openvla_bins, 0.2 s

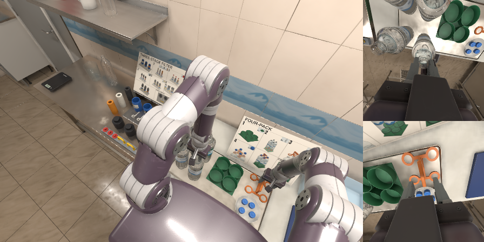R 463 342 910, 0 59 81, 82 46 -33, 50. L 77 174 811, 0 58 81, 83 45 -33, 25. Base. Camera 1058, 0 -59 -81

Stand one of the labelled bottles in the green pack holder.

128 128 128 128 128 128 135 128 126 126 128 128 128 0 128 128 128
